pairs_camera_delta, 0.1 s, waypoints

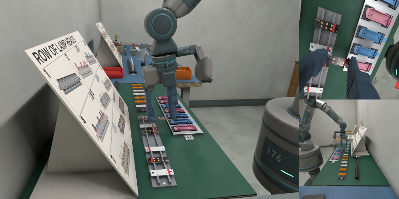R 60 44 629, 14 92 36, 98 -18 8, 46. Base. Camera 310, 2 -94 -35

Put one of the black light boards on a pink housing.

position x=+29 y=-24 z=+67 rotation rx=+0.9 ry=+1.0 rz=-1.9 grip=-2 | base forward=+0 left=-1 turn_left=+0.0
